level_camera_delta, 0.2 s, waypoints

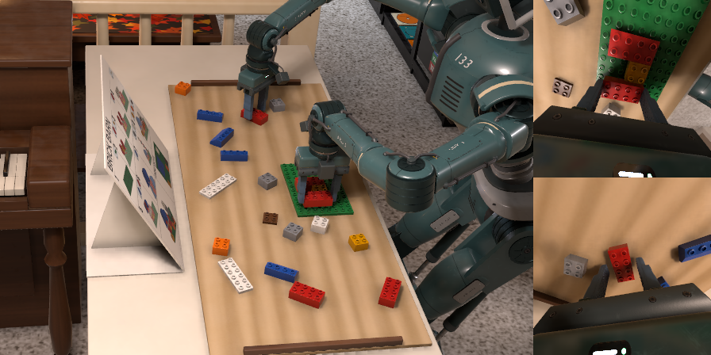R 74 1153 1863, 0 100 0, -57 0 -82, 48. L 215 1147 1513, 1 100 0, 98 -1 19, 62. Base. Camera 1189, 5 59 81, 100 -9 0

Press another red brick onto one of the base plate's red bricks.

R500508500500501500460 L501507503500499500491 B499500500
